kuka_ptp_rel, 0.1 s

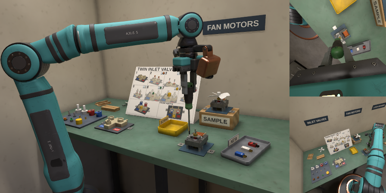R joints 42 -14 101 0 94 62, 387 -299 230, -1 0 -100, 97 -25 -1, 31. Camera -300 -704 411, 72 65 -24, 66 -75 -7

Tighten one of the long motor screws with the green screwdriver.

PTP_REL {A1 -0.03, A2 0.02, A3 -0.09, A4 -0.06, A5 0.07, A6 -11.48}
GRIP(21.6)
